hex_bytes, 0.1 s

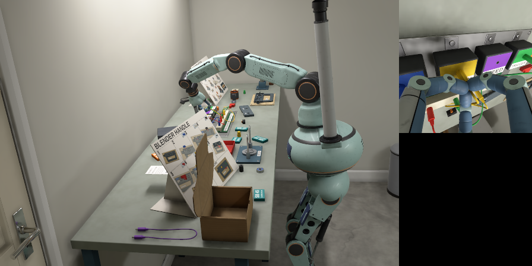R -32 699 2253, 31 87 38, 55 -49 67, 1, tips 0 -4 128, 9 6 132, -9 5 133. Base. Camera 1629, -3 34 94, 100 9 0

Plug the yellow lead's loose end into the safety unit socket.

8008137F9800800800FFF800800800800800800800800800800800800
